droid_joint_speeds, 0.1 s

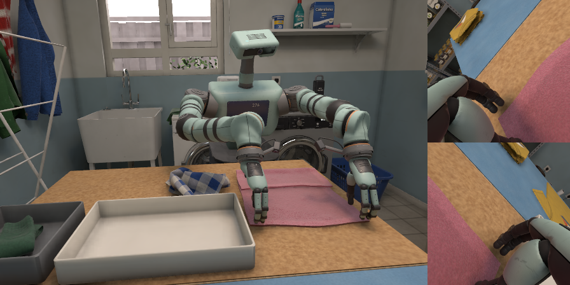R joints 91 28 -46 51 68 -88 66, 756 -111 847, -4 0 -100, 100 -6 -4, 48, tips 13 9 104, 18 70 105, 3 70 106. L joints 97 32 -61 43 82 -74 51, 773 125 847, -4 0 -100, -100 7 4, 47, tips 13 -9 104, 18 -70 105, 3 -70 105. Torso joints 129. Base. Camera 1302 -261 1161, -96 9 -25, 10 100 -2

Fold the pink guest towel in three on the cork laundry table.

[-0.07, -0.04, -0.03, -0.03, -0.08, 0.11, -0.02, 0.40, 0.000, 0.000, 0.000, 0.000, 0.000, 0.000, 0.000, 0.000, 0.000, -0.07, -0.02, -0.01, -0.01, -0.07, 0.09, -0.01, 0.41, 0.000, 0.000, 0.000, 0.000, 0.000, 0.000, 0.000, 0.000, 0.000, 0.000, 0.000, 0.000, 0.00]
